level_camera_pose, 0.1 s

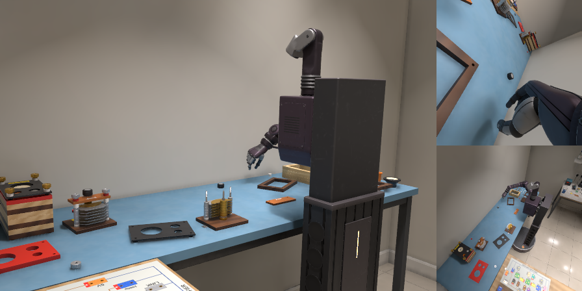R 171 382 1855, -23 92 30, -79 0 -61, 15, tips 13 20 104, 13 58 105, 5 36 63, -8 34 55, -18 33 50. Base. Camera 455, 0 15 99, 100 -1 0
R543595714477592530421500439015t500500500i500500500m500500500r500500500l500500500 B500500500

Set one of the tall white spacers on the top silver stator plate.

R551596728481590538411500455000t503530489i504471488m500500497r500501499l500500498
